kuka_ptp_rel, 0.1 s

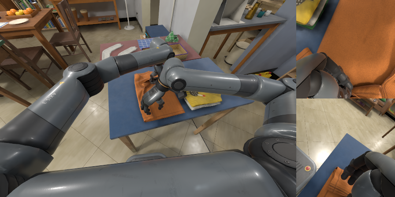R joints 51 67 -53 140 94 -70 -18, 358 -62 59, -5 -17 -98, -15 98 -16, 41, tips 16 18 123, 26 76 125, 6 75 125, -15 76 121. L joints 83 11 -72 63 83 -86 -45, 587 -78 31, 21 53 -82, 30 76 57, 0, tips 17 -46 121, 24 -54 124, 6 -57 124, -13 -51 121. Torso joints 535. Camera 122 -7 499, 57 -6 -82, -10 -99 0

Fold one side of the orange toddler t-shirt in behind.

R: GRIP(41.3)
L: PTP_REL {A1 0.08, A2 -0.52, A3 -0.05, A4 -0.91, A5 -0.01, A6 0.13, A7 -0.37}
